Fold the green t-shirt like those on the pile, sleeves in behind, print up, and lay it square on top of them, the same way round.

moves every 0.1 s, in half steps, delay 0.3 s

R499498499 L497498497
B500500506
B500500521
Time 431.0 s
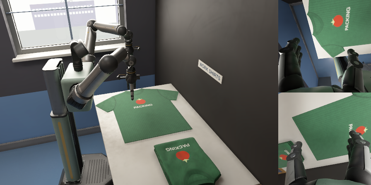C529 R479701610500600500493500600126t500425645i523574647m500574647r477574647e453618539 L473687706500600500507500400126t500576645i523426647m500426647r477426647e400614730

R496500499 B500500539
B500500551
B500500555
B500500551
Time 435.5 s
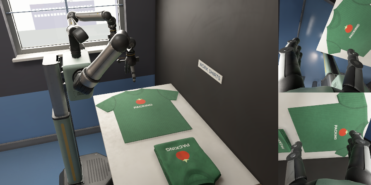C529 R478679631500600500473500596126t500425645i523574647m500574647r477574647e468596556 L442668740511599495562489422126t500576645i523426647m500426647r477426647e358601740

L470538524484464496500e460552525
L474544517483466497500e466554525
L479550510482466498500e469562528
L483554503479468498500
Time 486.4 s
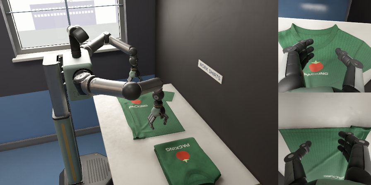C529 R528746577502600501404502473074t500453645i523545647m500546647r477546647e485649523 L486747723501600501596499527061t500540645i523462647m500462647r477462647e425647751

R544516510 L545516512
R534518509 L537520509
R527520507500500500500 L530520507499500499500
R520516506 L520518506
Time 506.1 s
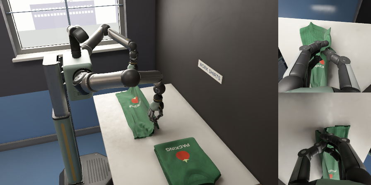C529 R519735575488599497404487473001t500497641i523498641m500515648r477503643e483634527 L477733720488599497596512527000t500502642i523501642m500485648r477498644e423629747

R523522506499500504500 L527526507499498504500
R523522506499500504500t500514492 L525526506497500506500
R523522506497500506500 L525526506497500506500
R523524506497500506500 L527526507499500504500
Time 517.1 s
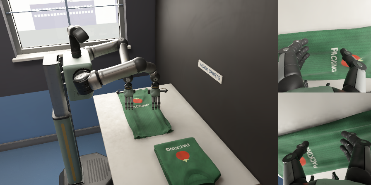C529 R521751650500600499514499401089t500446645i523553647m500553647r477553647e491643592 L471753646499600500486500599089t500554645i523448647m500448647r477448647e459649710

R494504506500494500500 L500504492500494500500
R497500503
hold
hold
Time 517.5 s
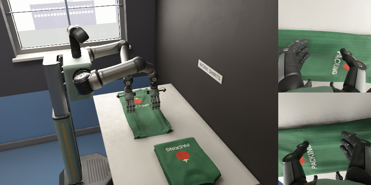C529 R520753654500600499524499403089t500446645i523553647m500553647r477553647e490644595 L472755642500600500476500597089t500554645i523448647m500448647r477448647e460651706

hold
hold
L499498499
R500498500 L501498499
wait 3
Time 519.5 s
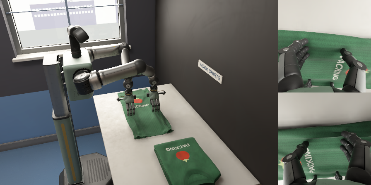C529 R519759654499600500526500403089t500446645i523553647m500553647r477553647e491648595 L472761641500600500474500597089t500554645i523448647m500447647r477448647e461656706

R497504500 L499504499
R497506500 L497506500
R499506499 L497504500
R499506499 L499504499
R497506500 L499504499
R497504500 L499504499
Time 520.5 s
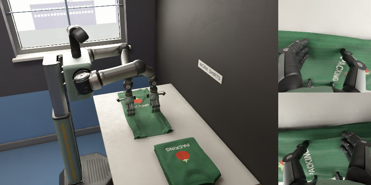C529 R519761654500600500526500403089t500446645i523553647m500553647r477553647e491649596 L472763641500600500475500597089t500554645i523448647m500447647r477448647e461657705

Lm500500499r500499499
Li500499499
Lt500501499
Lr500499500
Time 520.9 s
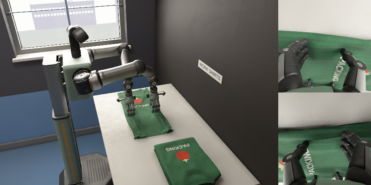C529 R519761654500600500526500403090t500446645i523553647m500553647r477553647e491649596 L472763641500600499474501597090t500554645i523447647m500447646r477447646e461657706

Lm500500501
Li500499500
Rt500502500i500498500m500498500r500499500 Lt500498500i500502500m500502501r500502500
Rt500503500 Lt500496501i500503501m500504501
Rt500510500i500495500m500495500r500495500 L497504500t500492501i500505501m500506501r500505501
Rt500517500i500491501m500492501r500492501 Lt500488501i500507501m500508501r500507501
Rt500521499i500489500m500489500r500489500 L499506501t500486500i500507500m500509500r500508500
Rt500523497i500487500m500487500r500488500 Lt500480499i500511500m500513500r500511500
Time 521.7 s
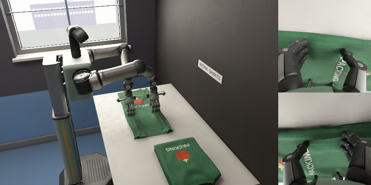C529 R519761654500600500526500403087t500447645i523552646m500552646r477552647e491649596 L472763641501600499475501597087t500552645i523449647m500448646r477449646e461657706

Rt500519497i500488500m500488499r500488499 L497504503t500479497i500512499m500514499r500512499
R497504500t500518496i500484499m500485499r500485499 Lt500482497i500511499m500513500r500511500
Ri500486499m500487499r500487499 Lt500485497i500512499m500514499r500512499
Rt500502500i500493500m500494500r500494500 L497504500t500496499i500505500m500507500r500505500
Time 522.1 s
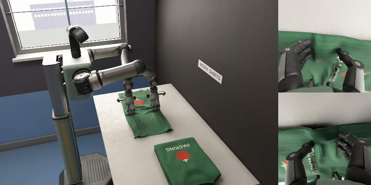C529 R520761653500600500526500403054t500469643i523542646m500541646r477541647e491649596 L472763641501600499475501597061t500536645i523459647m500458646r477459646e461657706

R494504500t500487503i500505501m500505501r500505501 Lt500510502i500496501m500498501r500497501
Rt500478503i500511501m500512501r500511501 Lt500519503i500490501m500491502r500490501
Rt500478503i500512501m500512501r500512501 Lt500520502i500489500m500489501r500489500
Rt500481501i500511501m500511500r500511500 Lt500517501i500490500m500489501r500490500
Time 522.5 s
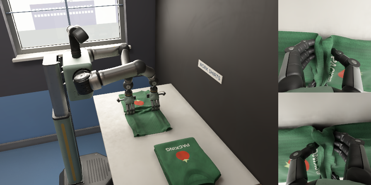C529 R520761654500600500526500403038t500476642i523532646m500531646r477532646e491649596 L472763641500600499474501597042t500527643i523467646m500467645r477467646e461657706

Rt500486500i500509501m500509500r500508500 Lt500513500i500492500m500491500r500492500
Rt500489500r500506500 Lt500509499m500493500
Rt500499500i500500501m500500501r500499500 Lt500501500i500501500m500500501r500500501
Rt500505500i500498500m500497500 Lt500496500m500502501r500502500
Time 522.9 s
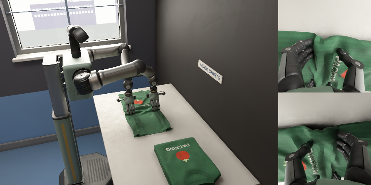C529 R519761654500600500526500403071t500454645i523543647m500543646r477544647e491649596 L472763641501600499474501597071t500546645i523456647m500457646r477457646e461657706

Rt500517499i500492500m500492500r500492500 Lt500485500i500508500m500508501r500508500
R499506499t500525497i500488499m500488499r500488499 L497506500t500476497i500512499m500513499r500512499
Rt500527495i500485499m500485499r500485499 Lt500473495i500514498m500516498r500515498
Rt500522495i500484498m500485498r500485498 Lt500477494i500514498m500516498r500515498
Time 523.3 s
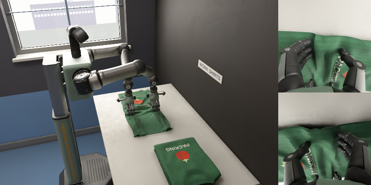C529 R519761654500600500526500403070t500455645i523543647m500543647r477543647e491649596 L472763641501600499474501597071t500545645i523457647m500457646r477457646e461657706

Rm500489499r500489499 L497504503t500486497i500511499m500512499r500511499
Rt500502500i500495500m500496500r500496500 Lt500497500i500504500m500505500r500504500
Rt500490503i500504501m500504501r500504501 Lt500510504i500496502m500496502r500495502
Rt500482505i500509502m500509502r500509502 Lt500517504i500491502m500491502r500490502
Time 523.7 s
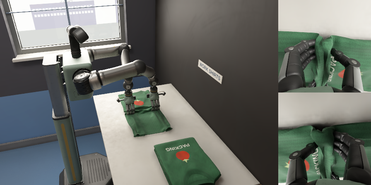C529 R520761653500600500526500403029t500480641i523527645m500527645r477527645e491650596 L472763641500600499475501597029t500520640i523472645m500473644r477473645e461657705

Ri500510502m500510502r500510502 Lt500518504i500490502m500490502r500490502
Rt500486502i500510502m500509501r500509501 Lt500516502i500491501m500490502r500491501
Rt500489501m500507501r500507501 Lt500512501m500492501r500492500
Ri500506501m500506500r500505500 Lt500509500i500495500m500493501r500494500
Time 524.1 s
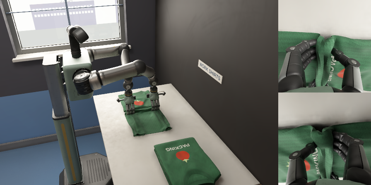C529 R519761654500600500526500403044t500469644i523531646m500531646r477532646e491649596 L472763642501600499474501597044t500531644i523468646m500469646r477469646e461657706

Rt500499500i500501500m500500501r500499500 Lt500501500i500501500m500499501r500500501
Rt500505500i500498500m500498500 Lt500495499m500502500r500502500
Rt500514498i500493499m500493499r500493499 Lt500484498i500508499m500507500r500508500
Rt500522495i500489499m500489498r500489499 Lt500476495i500512498m500511499r500512498
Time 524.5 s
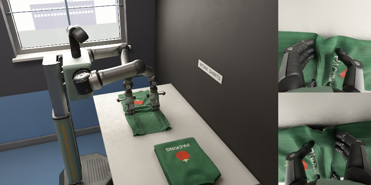C529 R519761654500600500526500403058t500461645i523536646m500537647r477537647e491649596 L472763641500600499474501597059t500541645i523463647m500464646r477463646e461657706

Rt500525493i500487498m500486498r500486498 Lt500474493i500514497m500514498r500514497
Ri500488498m500488498r500488498 Lt500480494i500513498m500514498r500513498
Rt500509498i500492499m500492499r500492499 Lt500490498m500509499
R494504500t500501502i500495501 L497504500t500499502i500505501m500505501r500505501
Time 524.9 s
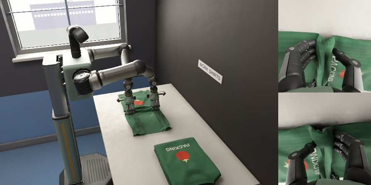C529 R520761654500600500526500403031t500478642i523527645m500527645r477528645e491649596 L472763641500600499475501597031t500522642i523473645m500473645r477473645e461657706

R496504499t500497503i500498501m500498501r500499501 Lt500504503i500502501r500502501
Rt500495503m500500501 Lt500504503i500500501r500501501
R497506500i500500501m500500501 L497506503t500504502m500501501
Rt500495502i500502501m500502501r500502501 Lt500504502i500498501m500499501r500499501
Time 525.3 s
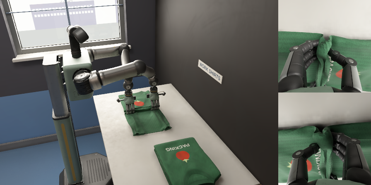C529 R519761653500600500526500403017t500485641i523520645m500520644r477520644e491650596 L472763641500600499475501597018t500516641i523481645m500480645r477480645e461657705

Rt500493503i500504502m500504502r500504502 Lt500507502i500496501m500496501r500496501
Rt500491503i500505502m500505502r500505502 Lt500508502i500494501m500494501r500494501
R496506499500500500500t500491502i500506502m500505502r500505502 Lt500508502i500494501m500494502r500494501
Rt500492501m500505501r500505501 Lt500508501i500494501m500494502r500494501
Rt500493501i500506502m500505501r500505501 L497504500t500507501i500495501m500494502r500495501
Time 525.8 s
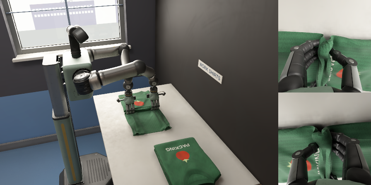C529 R519761654500600500526500403023t500480644i523521645m500521646r477521646e491650596 L472763641501600499474501597024t500521643i523479646m500479645r477480646e461657705

R497506497t500494501m500505501r500505501 Lt500506501m500494502r500495501
Rt500495501i500506502m500505501r500505501 L499506499t500505501i500497501m500494502r500495501
hold
Ri500505501 Lt500499500i500501500m500498501r500499501
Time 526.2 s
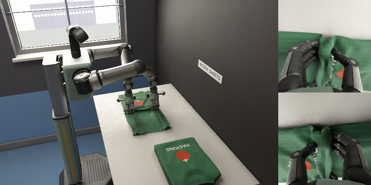C529 R519761654500600500526500403033t500474645i523524646m500524646r477524646e491649596 L472763642501600500474501597033t500527644i523475646m500476646r477475646e461657706

Lt500494499i500503499m500501500r500503500
Lt500490498i500505499m500504500r500505500
Rt500499500i500501500m500501500r500501500 Lt500490498r500505499
Rt500504499i500498500m500498500r500498500 Lt500494498
Rt500508498i500496499m500496499r500496499 Lt500498500i500502500r500502500
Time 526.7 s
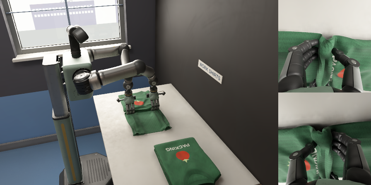C529 R519761654500600500526500403038t500471645i523526647m500527647r477527647e491649596 L472763641501600499475501597031t500525644i523476646m500477646r477476646e461657705

Rt500509498i500495499m500495499r500495499 Lt500500501
Lt500501501
Rt500503500 Lt500502501
Ri500499501 Lm500500501
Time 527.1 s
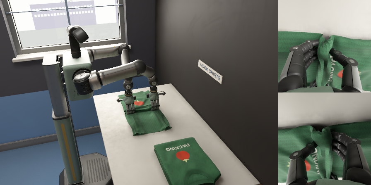C529 R519761653500600500526500403030t500476644i523523646m500524646r477524646e491649596 L472763641501600499475501597024t500521643i523479646m500479645r477479646e461657705

Rt500499501m500500501r500500501 Lr500500501
Rt500498501 Lt500502501i500500501
Rt500499501
Rm500499500 Lt500502501i500499501m500499501r500499501
Rt500503500i500497500m500497500r500497500 Lm500498501
Rt500508498i500494499m500495499r500495499 L497504503t500497499i500502499m500501500r500502499
R497504500t500511496i500493498m500493498r500493498 Lt500492498i500504499m500503500r500504499
Rt500509497i500494499m500494499 Lt500491497i500505498r500505498
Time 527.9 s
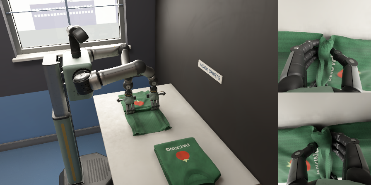C529 R519761653500600500526500403025t500479644i523521646m500521646r477522646e491649596 L472763641501600499475501597026t500522644i523479647m500479646r477479647e461657705

R497504500t500510497i500493499m500493499r500494499 Lt500486495i500508498m500506499r500508498
Lt500483493i500510497m500509497r500510497
R497504500t500506498r500496500 Lt500487495i500508498m500508498r500508498
Rt500504499i500497500m500497499 L497504500t500492498i500505499m500506499r500505499
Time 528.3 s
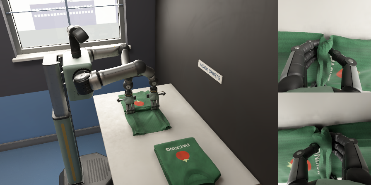C529 R519761654500600500526500403012t500486642i523515645m500516645r477516645e491649596 L472763641500600499475501597016t500515642i523483645m500482645r477483645e461657705

Rt500501500i500499500m500498500r500499500 L497504500t500497500i500502500m500504500r500503500
Rt500499501i500500501m500499501r500500501 Lt500500501i500500501m500502501r500501501
R497506500t500498501m500500501r500501501 Lt500501501r500500501
Rt500498501i500501501 L497506503t500502501i500499501m500501501
Rt500502500i500499500m500498500r500499500 Lt500499500i500501500m500502500r500501500
R497506500t500506498i500497499m500496499r500497499 L497506500
Rt500512495i500494498m500493498r500494498 L497504500t500493498i500504499m500505499r500504499
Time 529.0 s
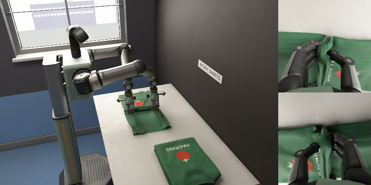C529 R519761654500600500526500403012t500485643i523514645m500515646r477515646e491649596 L472763641501600500475501597011t500512643i523487645m500484645r477486645e461657705

R496504499t500519491i500489497m500489496r500490497 Lt500486494i500508498m500509498r500508498
Rm500489496r500490497 Lt500482492i500509497m500511497r500510497
R497504500t500517491i500490497 Lt500482491i500509496m500511496
Rt500517491m500489496r500492497 Li500509496m500512496r500510496
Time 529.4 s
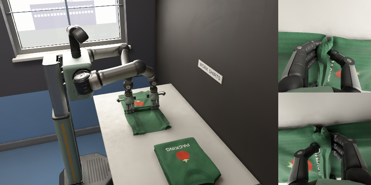C529 R520761654500600500526500403009t500487643i523513645m500514646r477513645e491649596 L472763641500600500475501597010t500512643i523488645m500485645r477487645e461657705

Rt500518491i500491497r500492497
Lt500483491
R497506500
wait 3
R496500499 L497502503
R496496499e503508494 L497496503
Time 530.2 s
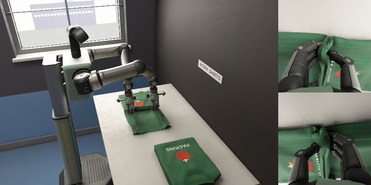C529 R519761654500600500526500403007t500488642i523511645m500513645r477511645e491649596 L472763641501600500475501597007t500510642i523490645m500486645r477489645e461657705

R497486500e504508490 L497484500
R499474499e503498492 L497474500i500508497
R499464499 L497466500
R497460500i500491496r500492497 L497462500
R497462500500502500500 L496462499501502501500i500508497e497464497
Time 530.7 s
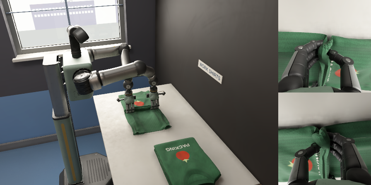C529 R519759654500600500526500403006t500489642i523511645m500513645r477511645e492649594 L472761641500600500474500597007t500510642i523490645m500486645r477489645e461655706

R500462500 L497462500e496450490
R499464499 L497464500e494458494
R499464499 L497464500e494472503
R499466499 L497466500e494480503
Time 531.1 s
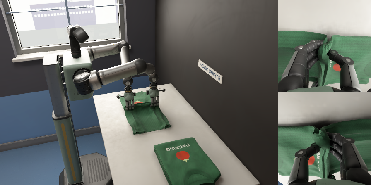C529 R519751654500600500525500403006t500489642i523510645m500513645r477511645e491644592 L471753641500600500475500597007t500510642i523491645m500486645r477489645e460647705

R500468500 L497470500
R497476500 L497478500
R497484500 L499484499
hold
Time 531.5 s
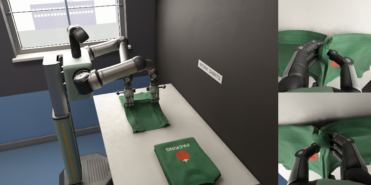C529 R519744654500600500525500403006t500489642i523510645m500513645r477511645e491640591 L471746641500600500475500597007t500510642i523491645m500486645r477489645e459642706

L497498500
R499498499
hold
hold
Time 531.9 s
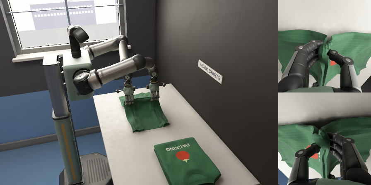C529 R519741654500600500525500403006t500489642i523510645m500513645r477511645e490639591 L471743641499600500475500597007t500510642i523491645m500486645r477489645e458641706

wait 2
R497492500e500498506 L499494499e501494499
R497482500e500486506 L499482499e501482499
R499468499e500474506 L497466500e501470499
R499456499e500462503 L497456500e500460500
R497444500e499454501 L497444500e499452501
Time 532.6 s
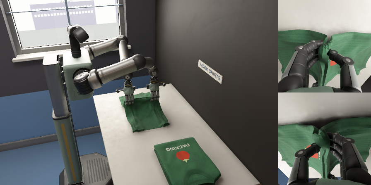C529 R519740654500600500525500403006t500489642i523510645m500513645r477511645e490637591 L471741641499600500475500597007t500510642i523491645m500486645r477489645e458639706

R497444500i500491497e497454503 L497444500e499452501
R499450499e499458504 L497452500e500456500
R499454499e499460504 L499454499e501456499
R497458500e500464506 L499458499e501460499
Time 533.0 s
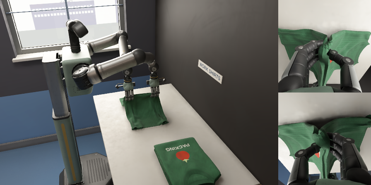C529 R519729654500600500525500403006t500489642i523510645m500513645r477511645e490627591 L471731642499600500475500597007t500510642i523491645m500486645r477489645e458629707

R497456500e499462504 L499456499e501460499
R499460499e499464504 L497460500e501462499
R499458499e500462503 L497456500e500460500
R496456499e501462504 L497456500e501460499
